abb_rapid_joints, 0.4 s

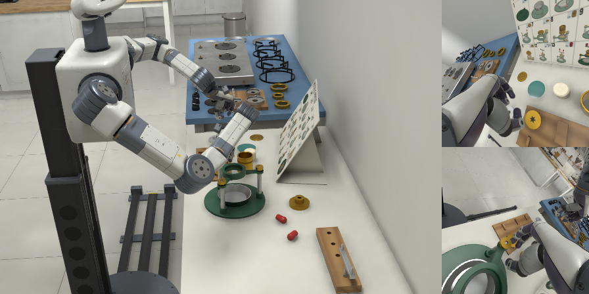R joints 48 9 -59 85 78 -85 -60, 432 85 145, -1 0 -100, -52 85 1, 31, tips 15 24 124, 24 73 126, 6 69 125, -10 40 66, -21 39 59. L joints 49 72 -72 128 32 -90 105, 441 356 171, 0 0 -100, -70 -72 0, 12, tips 17 -28 107, 17 -66 108, 7 -44 74, -10 -40 66, -21 -39 59. Torso joints 739. Base. Camera 390 -1559 1047, 1 89 -47, 100 -4 -4
T_ROB_R: MoveAbsJ [47.6,8.8,-59.2,85.3,77.8,-85.1,-59.8], vmax, fine, tool0;
T_ROB_R: g_MoveTo 31.4;
T_ROB_R: Set_thumb [15.4,24.4,124.3];
T_ROB_R: Set_index [23.9,72.5,125.8];
T_ROB_R: Set_middle [6.3,69.2,125.1];
T_ROB_R: Set_ring [-9.5,40.0,66.4];
T_ROB_R: Set_little [-21.5,38.8,59.4];
T_ROB_L: MoveAbsJ [49.1,71.9,-71.8,128.3,31.5,-90.2,104.6], vmax, fine, tool0;
T_ROB_L: g_MoveTo 11.9;
T_ROB_L: Set_thumb [17.2,-27.9,106.7];
T_ROB_L: Set_index [17.3,-65.9,107.8];
T_ROB_L: Set_middle [6.6,-43.8,74.0];
T_ROB_L: Set_ring [-9.6,-40.3,65.7];
T_ROB_L: Set_little [-21.4,-39.3,59.4];
Set_torso [739.1];
Set_base [0.0,0.0,0.0];

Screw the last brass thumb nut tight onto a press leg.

T_ROB_R: MoveAbsJ [44.8,10.1,-60.7,93.1,75.4,-84.2,-54.2], vmax, fine, tool0;
T_ROB_R: g_MoveTo 29.2;
T_ROB_R: Set_thumb [14.7,24.3,124.3];
T_ROB_R: Set_index [23.8,69.0,125.4];
T_ROB_R: Set_middle [6.4,68.9,125.4];
T_ROB_R: Set_ring [-9.6,40.1,66.0];
T_ROB_R: Set_little [-21.4,38.8,59.4];
T_ROB_L: MoveAbsJ [49.1,71.8,-71.8,128.5,31.5,-90.4,104.7], vmax, fine, tool0;
T_ROB_L: Set_thumb [17.2,-27.8,106.7];
T_ROB_L: Set_index [17.7,-66.1,107.8];
T_ROB_L: Set_middle [6.6,-43.8,74.1];
T_ROB_L: Set_ring [-9.7,-40.2,65.5];
T_ROB_L: Set_little [-21.0,-39.3,58.6];
Set_base [0.0,-0.2,0.0];
